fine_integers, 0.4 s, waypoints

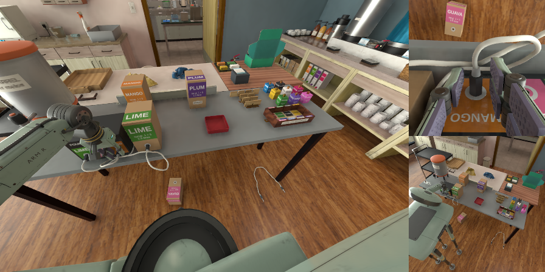R 682 225 861, 19 -2 -98, 10 100 0, 31. Base. Camera 231 -26 1346, 64 -22 -74, -32 -95 0
68180,22454,86099,1412,29433,-156,3063,0,0,0

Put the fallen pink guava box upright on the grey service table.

61274,23282,92609,1734,27547,-305,3066,-134,118,-1
